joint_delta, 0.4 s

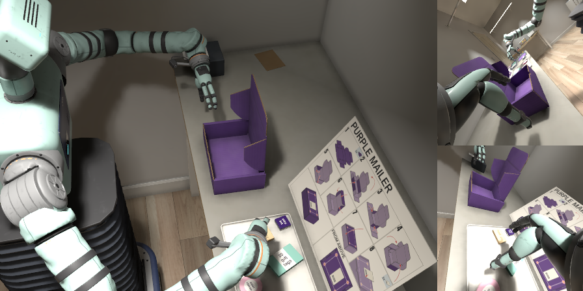R joints 28 52 -5 95 114 -91 2, 490 -290 971, -8 23 -97, 68 72 12, 76, tips 13 -5 105, 18 84 106, 4 84 105. L joints 32 55 -21 91 140 -78 -44, 475 211 966, 5 -46 -89, -16 87 -46, 81, tips 13 10 103, 18 -88 105, 3 -89 105. Torso joints 283. Base. Camera 305 -824 1956, 13 65 -75, 98 -20 0

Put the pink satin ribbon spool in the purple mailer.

R479533511485512439349499t500500500i500500500m500500500 L509424496362574390375500t500499500i500498500m500500501 B500500500
